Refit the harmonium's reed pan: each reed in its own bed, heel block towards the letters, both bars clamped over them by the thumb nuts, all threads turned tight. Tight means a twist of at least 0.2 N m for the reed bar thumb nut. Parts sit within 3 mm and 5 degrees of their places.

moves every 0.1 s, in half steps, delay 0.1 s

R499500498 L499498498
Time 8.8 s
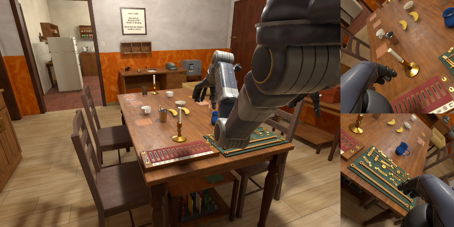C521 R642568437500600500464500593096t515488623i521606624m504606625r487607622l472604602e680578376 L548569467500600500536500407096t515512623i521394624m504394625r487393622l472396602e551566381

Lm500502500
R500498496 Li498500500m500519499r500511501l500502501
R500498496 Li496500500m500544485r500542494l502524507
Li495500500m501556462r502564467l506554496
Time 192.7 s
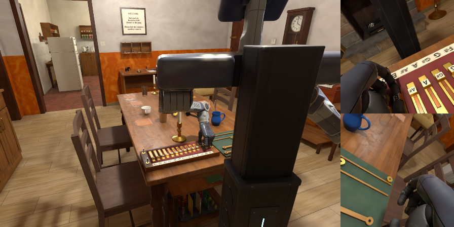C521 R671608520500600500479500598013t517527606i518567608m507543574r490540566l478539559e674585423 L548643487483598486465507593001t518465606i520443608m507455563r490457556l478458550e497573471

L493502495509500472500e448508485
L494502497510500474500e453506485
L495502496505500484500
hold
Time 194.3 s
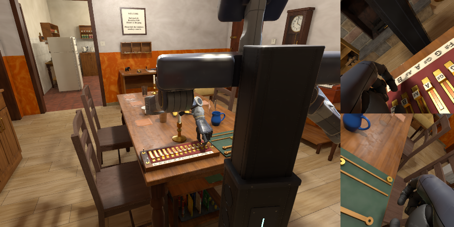C521 R671608520500600500479500598013t517527606i518567608m507543574r490540566l478539559e674585423 L548633487502600497466504594014t517473606i518433608m507456569r490459561l478460555e483569469

L498460497504500503500r500500502l501501503
L498480497503500501500r500500502
Lr500500502
L497498499m500500501r500501502l500500501
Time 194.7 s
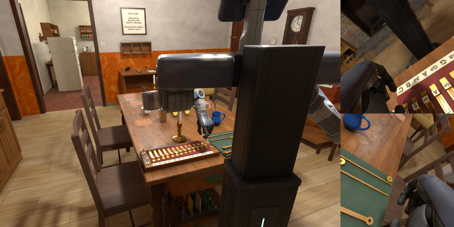C521 R671608520500600500479500598013t517527606i518567608m507543574r490540566l478539559e674585423 L548625487500600500466500594013t517473606i517433608m507457573r490459564l479461558e482566470

hold
hold
Lt501502504i499496506
Lt501512514i498484515
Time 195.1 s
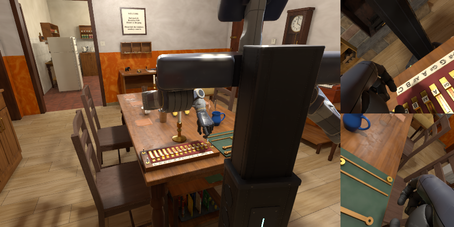C521 R671608520500600500479500598013t517527606i518567608m507543574r490540566l478539559e674585423 L548625487500600500466500594014t517474607i517432609m507457574r490460566l479461559e482566470

Lt500526518i498470516
Lt499530513i499467508
Lt498526504i500479501
Lt498514499i501491499
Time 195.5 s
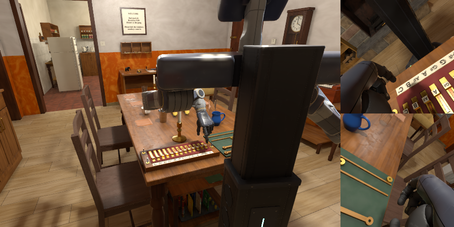C521 R671608520500600500479500598013t517527606i518567608m507543574r490540566l478539559e674585423 L548625487500600500466500594063t517505625i515397624m507457574r490460566l479461559e482566470

Lt498508498
Lt499503499
hold
Rt501497504i499504505
Rt500487514i497516515
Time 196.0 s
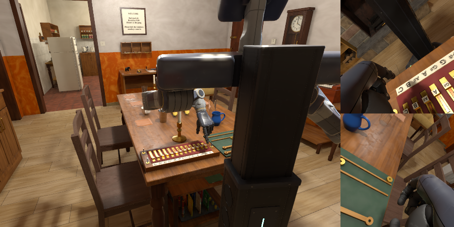C521 R671608520500600500479500598013t517527606i518567608m507543574r490540566l478539559e674585423 L548625487500600500466500594071t515512623i516396624m507457574r490460566l479461559e482566470

Rt500475517i497530516
Rt499468512i499533509
Rt501474504i501521501
Rt499485500i501509499
